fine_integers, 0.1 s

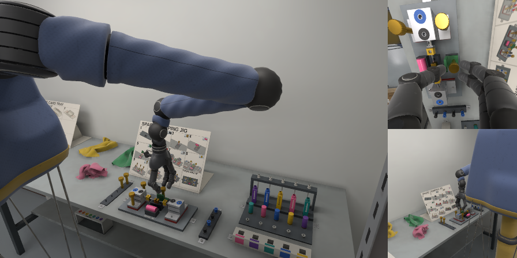R 499 -253 892, -1 0 -100, 99 -17 -1, 28, tips 0 -26 176, 15 25 178, -15 25 178. Base. Camera -276 -783 1543, 83 40 -38, 42 -91 -3
49907,-25259,89156,-23954,-20251,71,2845,0,-2593,17626,1517,2514,17815,-1517,2490,17811,0,0,0

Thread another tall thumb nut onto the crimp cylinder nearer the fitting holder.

49988,-24985,92018,-22663,-21668,69,2854,0,-2544,17633,1517,2502,17793,-1517,2510,17836,0,-16,-2
